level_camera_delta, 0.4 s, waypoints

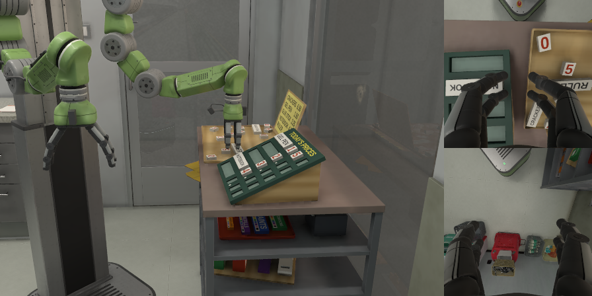R -336 355 948, 0 100 0, 99 0 16, 126, tips 18 -74 147, 18 74 147, -18 74 147, -18 -74 147. L 41 474 1465, -1 100 1, -7 -1 100, 34, tips 18 25 147, 18 -25 147, -18 -25 147, -18 25 147. Base. Camera 565, 0 32 95, 100 -1 0

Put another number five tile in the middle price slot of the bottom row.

R500500500500500500500r500500500 L461528624498504520501i500500500m500500499r500500499 B500500500
